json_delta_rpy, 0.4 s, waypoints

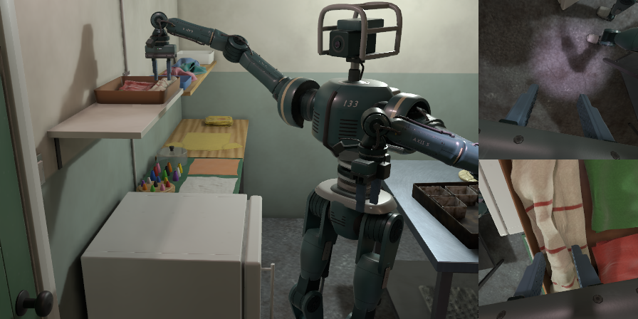R 367 -632 503, 0 0 -100, 72 -69 -1, 38. L 368 310 294, 0 -1 -100, -100 -8 0, 56. Base. Camera 1318 919 773, -62 -72 -32, -76 65 0

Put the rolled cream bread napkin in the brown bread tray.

{"right": {"position": {"x": -0.3, "y": -0.7, "z": 14.0}, "rotation": {"roll": -0.6, "pitch": -0.4, "yaw": 0.1}}, "left": {"position": {"x": -0.2, "y": 0.1, "z": 0.1}}, "base": {"forward": 0.0, "left": 0.1, "turn_left": 0.0}}
